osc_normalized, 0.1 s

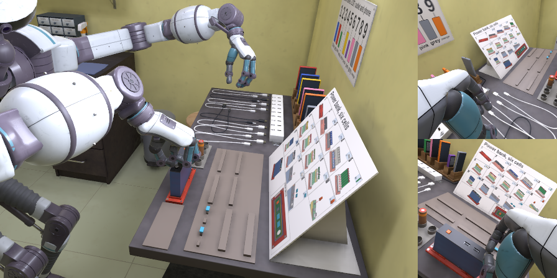R 670 -60 100, 1 8 -100, 100 9 2, 0, tips 24 43 133, 27 69 136, 9 55 79. L 758 445 170, -17 -26 -95, -84 54 0, 30, tips 21 -32 153, 30 -83 155, 6 -83 154. Base. Camera 855 -712 578, -14 86 -50, 98 18 4

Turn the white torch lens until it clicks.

[0.002, 0.003, 0.001, -0.001, 0.001, 0.026, 1.00, 0.000, 0.000, 0.000, 0.000, 0.000, 0.000, 0.000, 0.000, 0.000, 0.000, 0.000, 0.000, 0.000, 0.000, 0.000, 0.49, 0.000, 0.000, 0.000, 0.000, 0.000, 0.000, 0.000, 0.000, 0.000, 0.000, 0.000, 0.000]
